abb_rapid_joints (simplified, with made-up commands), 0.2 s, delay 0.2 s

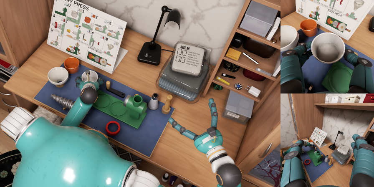R joints 12 65 72 136 122 -65 80, 311 -285 515, 66 75 -7, 74 -64 20, 126, tips 0 -75 146, 12 74 147, -12 74 147. L joints 28 -1 -11 127 -39 -95 124, 492 242 107, 66 42 -62, 54 -84 0, 71, tips 0 46 146, 12 -43 147, -12 -41 147. Torso joints 437. Base. Camera -273 -296 1442, 51 18 -84, 44 -89 8
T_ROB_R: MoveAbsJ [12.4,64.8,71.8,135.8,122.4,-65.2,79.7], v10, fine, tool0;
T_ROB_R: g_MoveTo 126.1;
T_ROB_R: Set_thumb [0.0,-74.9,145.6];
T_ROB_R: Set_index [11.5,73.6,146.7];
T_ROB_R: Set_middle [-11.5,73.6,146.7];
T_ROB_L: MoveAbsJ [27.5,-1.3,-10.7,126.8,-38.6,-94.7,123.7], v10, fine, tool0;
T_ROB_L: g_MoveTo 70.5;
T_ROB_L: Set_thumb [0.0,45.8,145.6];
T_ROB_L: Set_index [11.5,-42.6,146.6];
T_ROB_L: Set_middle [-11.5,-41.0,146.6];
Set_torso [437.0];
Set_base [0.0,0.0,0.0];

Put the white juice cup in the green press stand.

T_ROB_L: MoveAbsJ [18.4,4.3,-19.8,137.0,-18.4,-87.7,110.3], v300, fine, tool0;
T_ROB_L: g_MoveTo 55.5;
T_ROB_L: Set_thumb [0.0,28.7,143.7];
T_ROB_L: Set_index [11.5,-26.8,144.6];
T_ROB_L: Set_middle [-11.5,-27.9,145.4];
Set_base [-0.1,-0.2,0.0];
